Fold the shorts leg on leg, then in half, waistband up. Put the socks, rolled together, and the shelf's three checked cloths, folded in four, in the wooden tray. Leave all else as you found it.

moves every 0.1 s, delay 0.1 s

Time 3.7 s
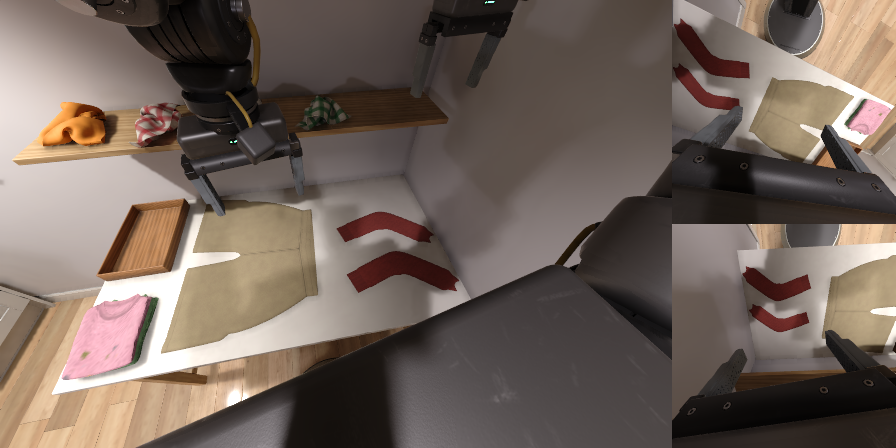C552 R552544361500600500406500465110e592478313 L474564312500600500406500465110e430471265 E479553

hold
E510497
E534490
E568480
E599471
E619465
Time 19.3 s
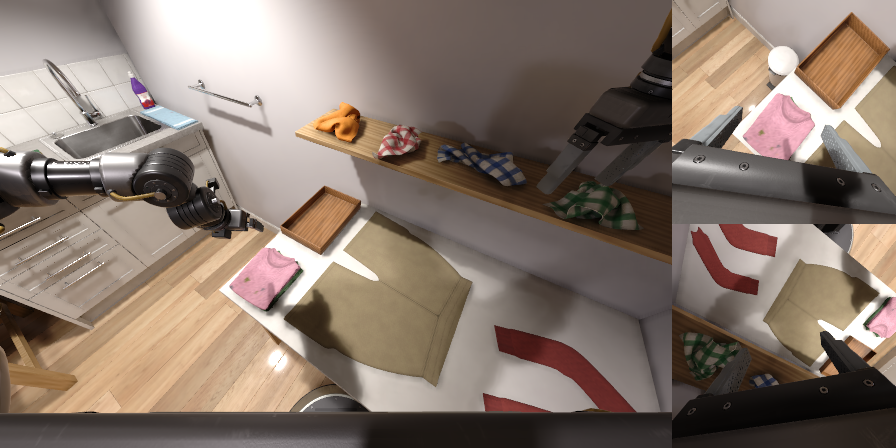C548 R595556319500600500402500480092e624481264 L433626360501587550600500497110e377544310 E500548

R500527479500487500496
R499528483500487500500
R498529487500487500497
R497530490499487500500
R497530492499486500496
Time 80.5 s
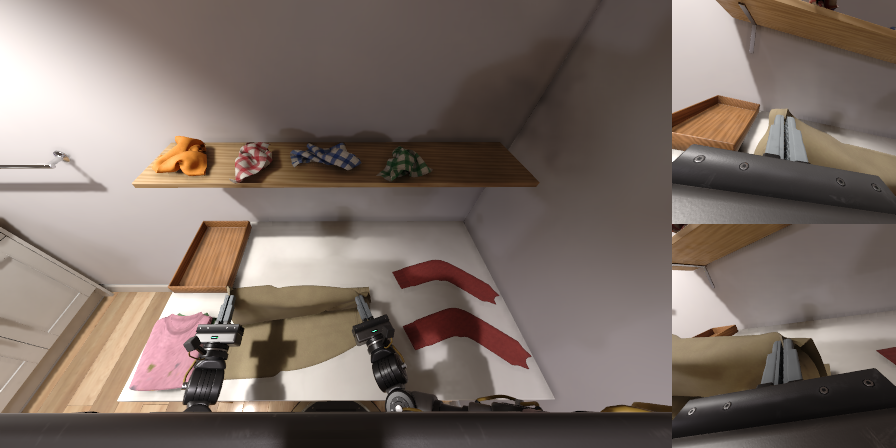C548 R521676330468500595595500532002e591643246 L424660325500494600600499500003e389631217 E500548

R501485515504501502500 L501475522504500500500
R501485515504502502500 L501477523504500500500
R501487515505502501500 L501479524504500500500
R501488516505502501500 L501480525504500500500
R501490517504502501500 L501483526504500500500
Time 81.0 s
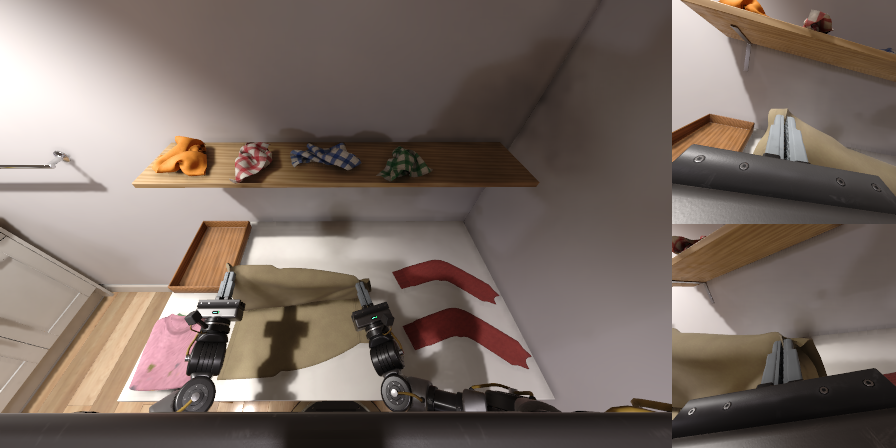C548 R521669338471491595596500529002e590643251 L424648337500487599600499500003e387632225 E500548

R501492517504502502500 L501486527504500500500
R502495519504501501500 L502488531504500500500
R502496522503501501500 L502490536504500500500
R501497523503501501500 L501492537504500500500
R501498522503501501500 L501493534504500500500
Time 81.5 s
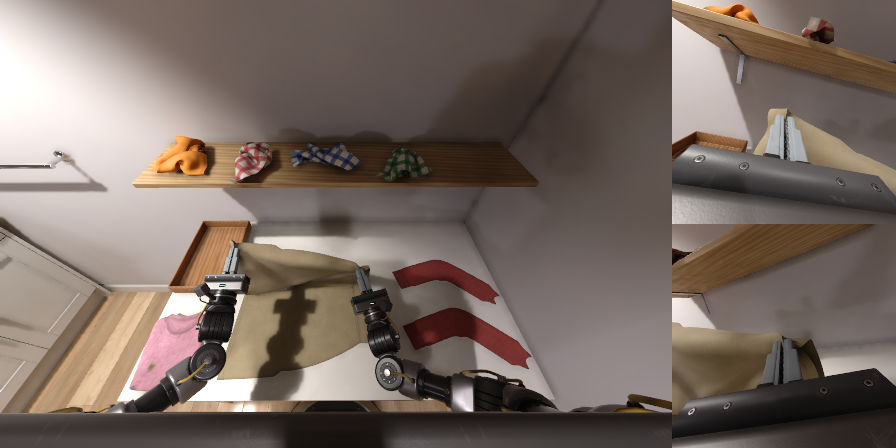C548 R522665349473483595596500527002e585643257 L425641355500479598600499500003e391635238 E500548

R501498516503501501500 L501495521504500500500
R501499507503501501500 L501498506505500500500
R501501495503501500500 L500504489506500500500
R500503484503501500500 L499511475507500500500
R499505479 L498515468507500500500
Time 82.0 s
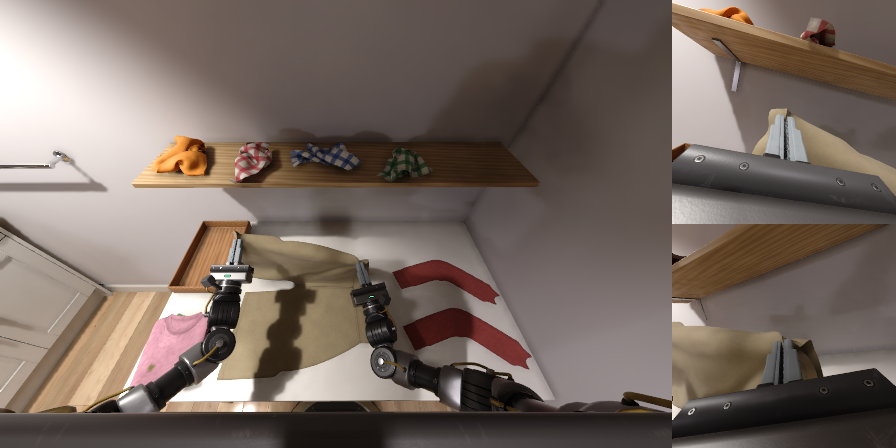C548 R522666352475477594597500526002e580644258 L425642357500469595600499500003e396637242 E500548

R499507478501500501500 L498517466506499500500
R499509480 L499519469504499500500
R500511483498500500500 L499519473501500500500
R500512484497500499500 L499519475
R499513484497500499500 L499520476499500500500
